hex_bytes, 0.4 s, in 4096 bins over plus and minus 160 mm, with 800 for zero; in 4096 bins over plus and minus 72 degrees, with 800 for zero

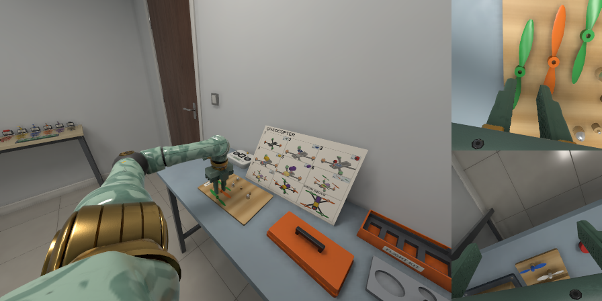R 439 363 -276, 0 100 0, -50 0 86, 110. L -25 445 516, 0 100 0, 82 0 57, 25. Base. Head 60 26. Camera 500, 0 44 90, 100 0 0

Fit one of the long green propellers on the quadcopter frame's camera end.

80080080080080080000084879B84F8028007F3C66800800800800800
